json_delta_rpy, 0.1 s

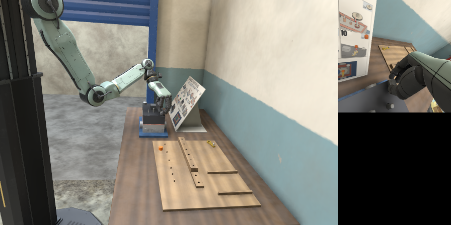R 457 385 939, 1 0 -100, 86 -51 1, 15, tips 19 37 148, 31 71 150, 8 71 149, -13 51 67. Base. Camera 748 -782 1343, -20 92 -32, 97 23 7

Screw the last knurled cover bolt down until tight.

{"arm": {"grip": 0.16, "thumb": {"thumb_x": -0.7, "thumb_y": -3.6, "thumb_z": 0.6}, "index": {"index_x": 0.5, "index_y": 2.8, "index_z": 0.6}, "middle": {"middle_x": 0.0, "middle_y": 2.5, "middle_z": 0.6}}}
